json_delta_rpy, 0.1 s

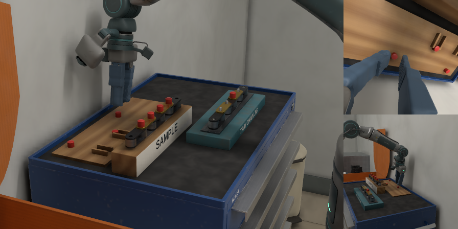R 727 -39 55, 0 21 -98, 6 98 21, 24. Base. Camera 176 1174 558, 29 -88 -38, -95 -32 1

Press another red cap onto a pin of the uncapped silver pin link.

{"arm": {"position": {"x": -0.3, "y": 0.0, "z": 0.2}}}
